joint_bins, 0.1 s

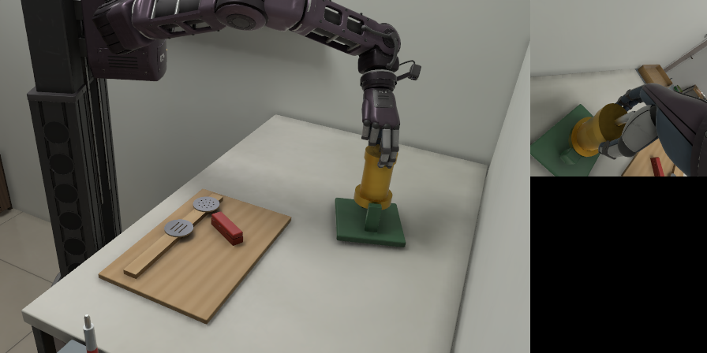R joints 116 34 -141 66 90 -82 113, 584 -376 163, 0 0 -100, 2 -100 0, 54, tips 13 6 104, 21 73 106, 6 73 105, -9 34 48, -18 34 43. Torso joints 589. Base. Camera 335 -1200 569, 4 87 -49, 100 -1 6

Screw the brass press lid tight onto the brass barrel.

128 128 128 129 127 129 127 164 128 122 128 129 130 128 128 131 128 128 128 128 128 127 129 128 128 128 128
